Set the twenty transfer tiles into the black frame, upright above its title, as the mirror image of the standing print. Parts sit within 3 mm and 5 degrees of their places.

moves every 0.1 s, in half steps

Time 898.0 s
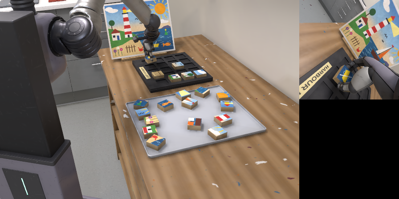C530 R493633578512599494472510595039t513512605i520564605m505564606r492536547e457533527

R494536499502504499500t501511498
R497532499502502499500t501511499i499495499m500495499
R497520499t501513498i500494499
R494510499t501516498i500493499m500494499
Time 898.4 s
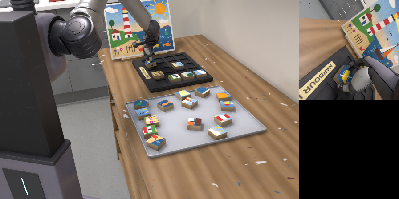C530 R493638578512599494473509596039t513512604i520564605m505564606r492536547e459536529

R491504501501500502500t501517497m500493498
R491502501504500507500i499492499
R496506501510500515500t501515498
R503508498512500523500t501514498i499493499
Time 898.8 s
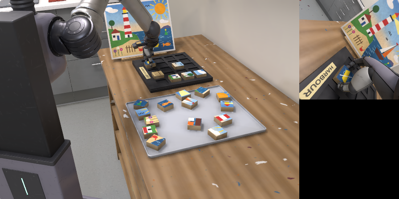C530 R492639578508600497472505596039t512512604i520564605m505564605r492536547e461536529

R505508497510502520500m500494499
Rt501514498
hold
Ri499494499
